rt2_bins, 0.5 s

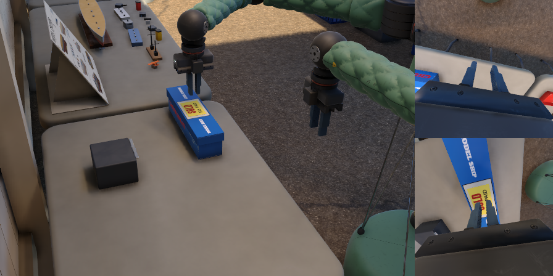R 712 -463 138, 0 0 -100, -98 20 0, 12. L 581 -53 181, 0 0 -100, 20 98 0, 32. Camera 1358 710 836, -43 -72 -55, -86 51 0

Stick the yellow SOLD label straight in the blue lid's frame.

0 102 145 189 128 127 128 113 127 128 128 128 128 128 181
